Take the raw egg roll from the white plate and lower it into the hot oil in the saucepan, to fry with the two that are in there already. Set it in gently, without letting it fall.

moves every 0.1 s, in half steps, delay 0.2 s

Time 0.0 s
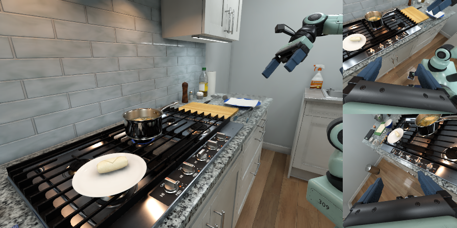C518 R588512404433567466482529594094e677488370 L571507312481565573598509518094e655488262

hold
R498500500
R490498500502498501500
R476494502505496505500
R455490502509492510500
R435486503512488516500e471484523
R412484503515484521500e460480530
R391480501518482524500e449478537
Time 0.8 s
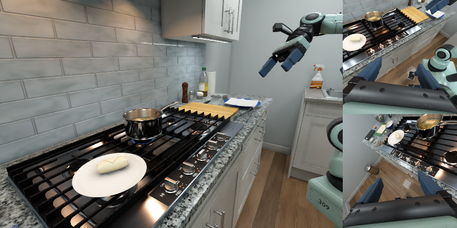C518 R583511405432565467478525594094e675487372 L571507312481565573598509518094e655488262

R370478498522480530500e441478547
R352476492523478536500e433478553
R338474483524478540500e424478559
R324472476523478544500e415482566
R315474466523478546500e406486570
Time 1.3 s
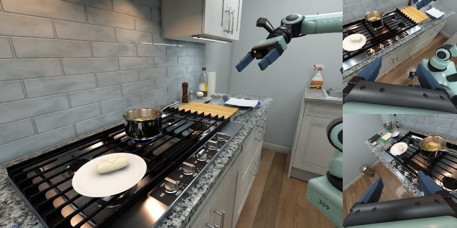C518 R558507404425556465462506592094e663482381 L571507312481565573598509518094e655488262

R309476459520480549500e396494574
R307478452518484551500e391502576
R310482447514490550500e385510577
R314488446509496547500e380520576
R322498446506502542500e378530573
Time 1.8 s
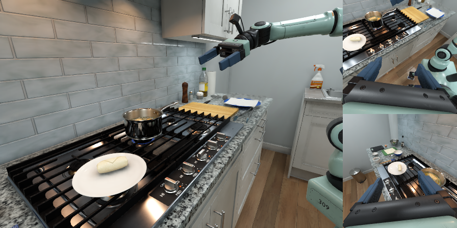C518 R522503397415536461452480586094e643481395 L571507312481565573598509518094e655488262

R332508450501508537500
R345522455498514527500
R359536462496518517500
R372554465494520508500e382568555
R386570470493522496500e385576550
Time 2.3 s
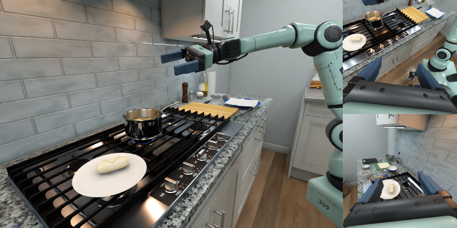C518 R490504387408517466462469587094e619489409 L571507312481565573598509518094e655488262

R403588472492520485500e392584547
R420600474492518475500e398586539
R436612472493512469500e407588531
R453618468491508463500e415588524
R467620465493502461500e424586518
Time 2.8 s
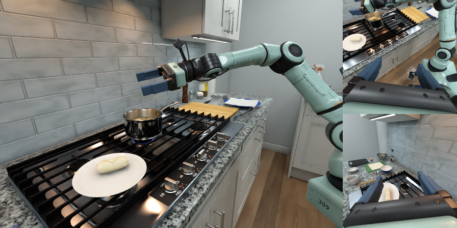C518 R471521382406523477471476593094e598504417 L571507312481565573598509518094e655488262

R482620459492496459500e433582514
R494612458492492459500e443578510
R504602456493488461500e452570505
R509590459492486465500e460564503
R513576462493486471500e467556502
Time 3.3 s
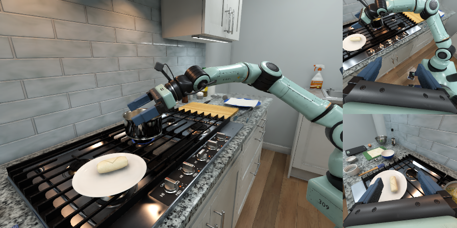C518 R467543374415546473465489593094e585519420 L571507312481565573598509518094e655488262

R513560468494486477500
R512546474496488482500
R508530482497492486500
R505518488
hold
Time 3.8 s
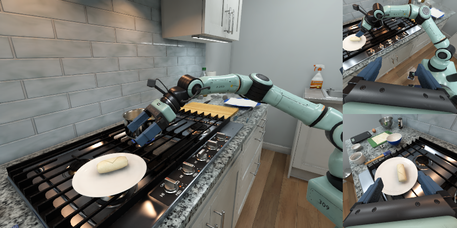C518 R469555368426558465456499590094e580528420 L571507312481565573598509518094e655488262

hold
hold
hold
R479516499
R458532498500498500477
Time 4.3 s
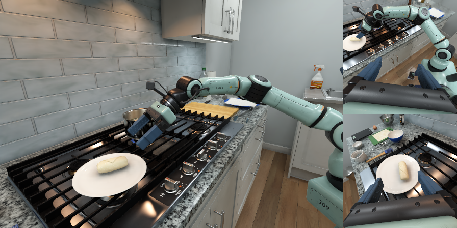C518 R470556367428559464455500590094e580529420 L571507312481565573598509518094e655488262

R443556493
R439570488500498500464
R447574486
R457568484500500502492
R468556487
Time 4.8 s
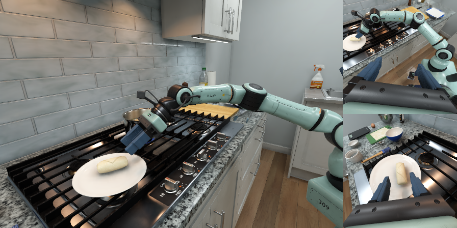C518 R461565366428559463454500589053e573538414 L571507312481565573598509518094e655488262

R476542487
R486526491
R491514496
hold
hold
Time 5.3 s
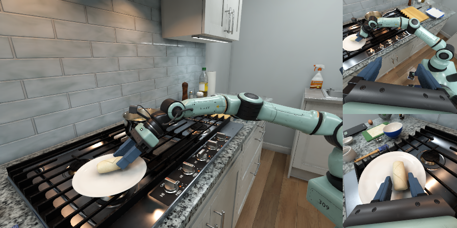C518 R456573364428559463455500589045e569544409 L571507312481565573598509518094e655488262

hold
hold
R500500500500498498497
R499500502498496499496
R499500502498494499497
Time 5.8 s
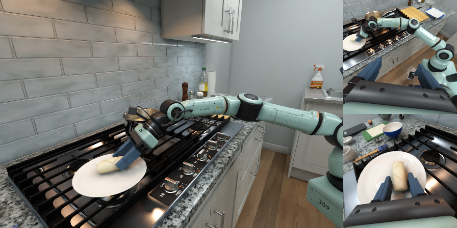C518 R456574364428559463454500589042e569544409 L571507312481565573598509518094e655488262

hold
R499500502500498500497
hold
R500500500500500500497
hold
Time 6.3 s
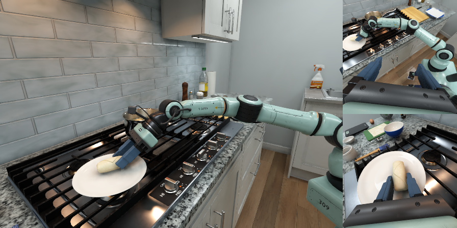C518 R455574364429559461452501588036e569546408 L571507312481565573598509518094e655488262

hold
R500500498500500500497
hold
hold
R500500500
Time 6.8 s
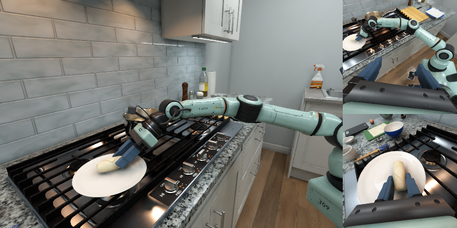C518 R455574364429559461452501588033e569546408 L571507312481565573598509518094e655488262

R500500500500500500497
hold
hold
R500480502
R501460506500504500500
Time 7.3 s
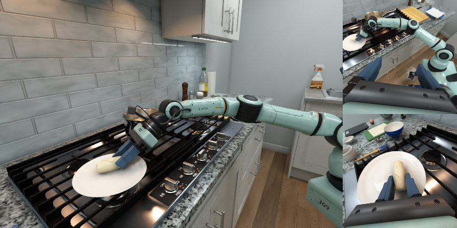C518 R455574364429559461452501588031e569546408 L571507312481565573598509518094e655488262

R506432523500512500500
R510414543500522498500
R517408570501532496500
R520412592501542496500
R525420605501548496500
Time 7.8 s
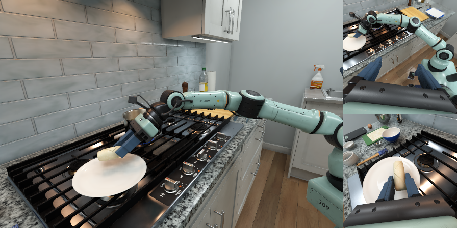C518 R457562369426559467460501592031e571538409 L571507312481565573598509518094e655488262

R526428609499552496500
R529438610499552496500
R529446610499554494500
R529458610501552494500
R529468612501554494500
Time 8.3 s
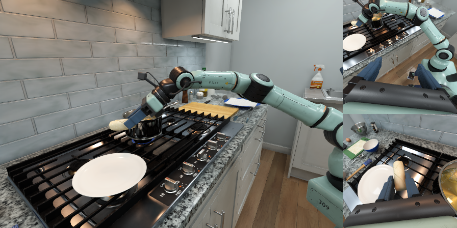C518 R462548390422562493492502600031e579524414 L571507312481565573598509518094e655488262

R531478612501552496500
R531484612501554496500
R533490611501552496500
R532494609501552494500
R531496602501548496500
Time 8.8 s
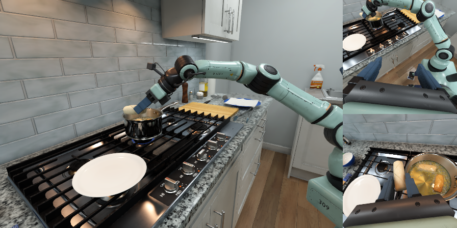C518 R467544411426565520527501596031e583518414 L571507312481565573598509518094e655488262

R528500590501544496500
R523500569500534498500
R516500548500524498500
R509500529500514498500
R506500515
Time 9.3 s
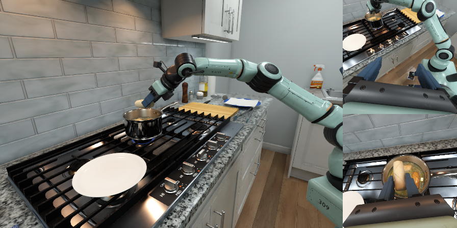C518 R472544428436566539552500585031e583517413 L571507312481565573598509518094e655488262

R502500508500504500500
hold
hold
hold
hold
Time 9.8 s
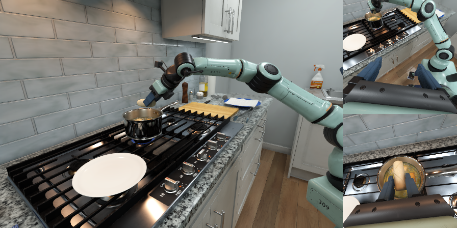C518 R473544430438567541555500583031e583518413 L571507312481565573598509518094e655488262

R498516500499500494500
R497534503493498489500
R493556504489498482500
R491564506487498480500
R491568504490498482500
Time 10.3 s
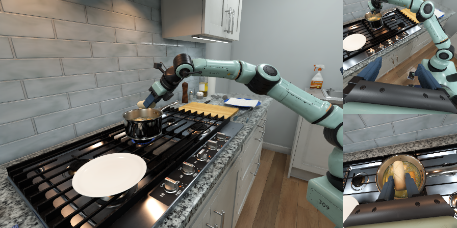C518 R473547430441570539555500584031e581520413 L571507312481565573598509518094e655488262

R494562501490498484500
R496554501493498487500
R498546500494498491500
R500538500496498493500
R500532500497500495500
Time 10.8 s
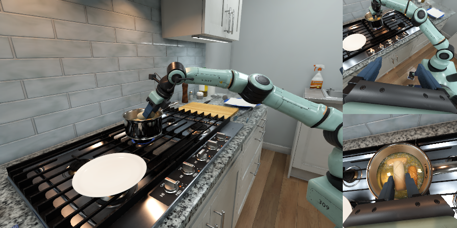C518 R471559431448579534554500584031e575528410 L571507312481565573598509518094e655488262

R500522500
hold
hold
hold
hold
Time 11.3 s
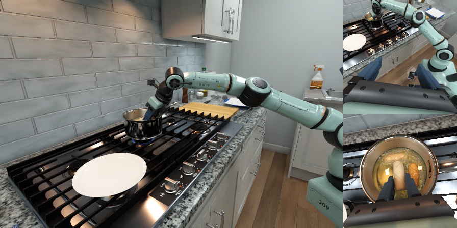C518 R471564431450580532554500584031e574530410 L571507312481565573598509518094e655488262

hold
hold
hold
R500498500500498500516
hold
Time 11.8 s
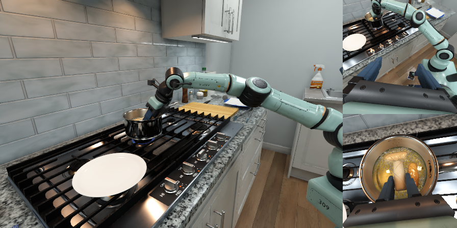C518 R471564431450580532554499584031e574530410 L571507312481565573598509518094e655488262

hold
hold
hold
R500488500500502502500
R500470500503502505500
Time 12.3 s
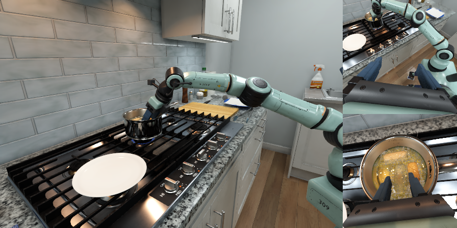C518 R471563431450580532553499585047e574530410 L571507312481565573598509518094e655488262

R502444500507502511500
R503422497510502514500
R511404495511502520500
R523394492514502523540
R544394487511502522540
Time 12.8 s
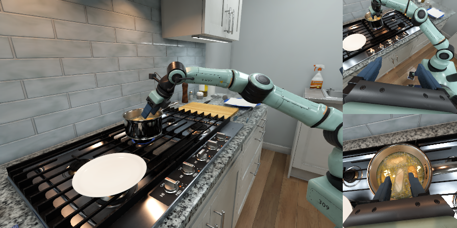C518 R472553430445576536554500584047e577525411 L571507312481565573598509518094e655488262

R570402481510502516526
R590414474
R602426471
R594442473
R577456479e575442503
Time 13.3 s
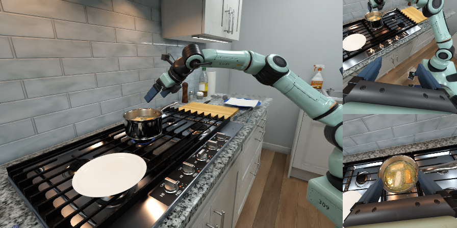C518 R484534427438567541555500584094e594507416 L571507312481565573598509518094e655488262

R552474485
R529486493
hold
hold
hold
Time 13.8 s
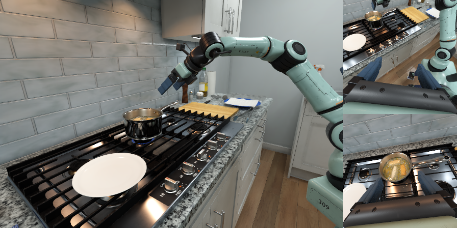C518 R495529424438567541555500583094e604499416 L571507312481565573598509518094e655488262

hold
hold
hold
hold
hold
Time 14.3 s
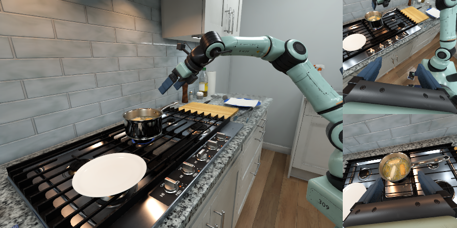C518 R495529424438567541555500583094e604499416 L571507312481565573598509518094e655488262

hold
hold
hold
hold
hold
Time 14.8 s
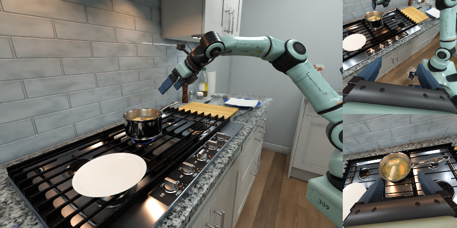C518 R495529424438567541555500583094e604499416 L571507312481565573598509518094e655488262

hold
hold
hold
hold
hold
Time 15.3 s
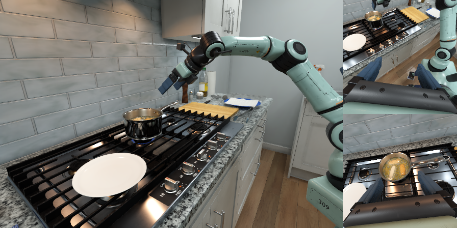C518 R495529424438567541555500583094e604499416 L571507312481565573598509518094e655488262

hold
hold
hold
hold
hold
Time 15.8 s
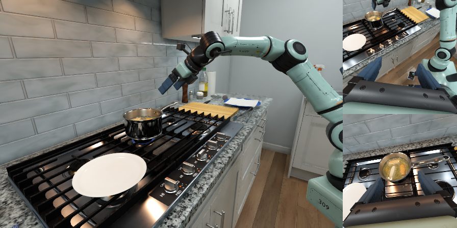C518 R495529424438567541555500583094e604499416 L571507312481565573598509518094e655488262

done
